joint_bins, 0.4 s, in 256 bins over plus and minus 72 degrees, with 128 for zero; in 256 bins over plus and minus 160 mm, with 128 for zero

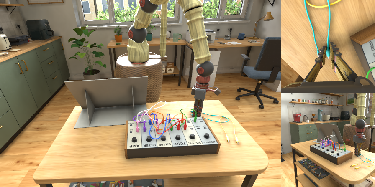R joints -37 34 30 94 -1 23 155, 467 323 19, 0 -1 -100, 88 -47 0, 12. Torso joints 246. Base. Camera 1210 -8 576, -88 1 -48, 3 100 -4

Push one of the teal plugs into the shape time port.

128 128 128 128 130 128 126 13 128 128 128 128
